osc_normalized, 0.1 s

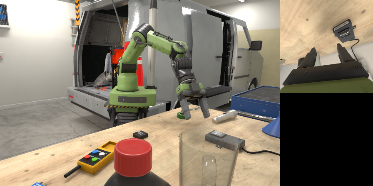R 540 315 1001, 58 19 -79, -31 95 0, 69. Camera 1207 125 1219, -98 -4 -21, -4 100 2

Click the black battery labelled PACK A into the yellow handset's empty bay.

[-0.006, -0.155, 0.004, 0.003, -0.001, -0.223, -0.46]
